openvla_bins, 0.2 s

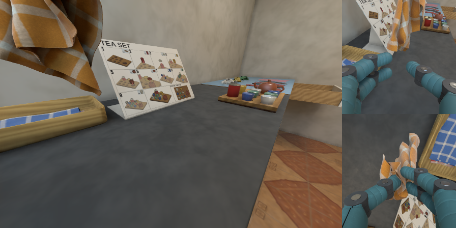R -184 -233 126, 0 92 39, -88 -18 44, 0, tips 0 -5 146, 12 10 148, -12 13 146. L -287 -83 52, 50 -8 86, 86 20 -47, 18, tips 0 18 145, 12 -17 147, -12 -17 146. Base. Head -43 23. Camera 976, 0 -92 -39

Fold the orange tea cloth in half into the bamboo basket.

128 128 128 128 128 128 0 128 128 128 128 128 128 128 128 128 128 128 128 128 128 128 37 128 128 128 128 128 128 128 128 128 128 128 128 128 128
